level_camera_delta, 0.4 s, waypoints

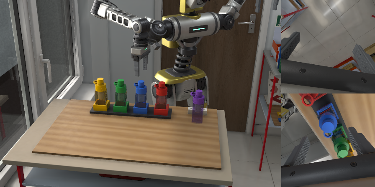R 3 615 1591, 0 100 0, -40 0 -92, 80. L 640 392 1885, 0 100 0, 88 0 48, 110. Base. Camera 847, 0 42 91, 100 0 0

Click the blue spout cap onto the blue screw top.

R500455500500500500500 L500500500 B500500500
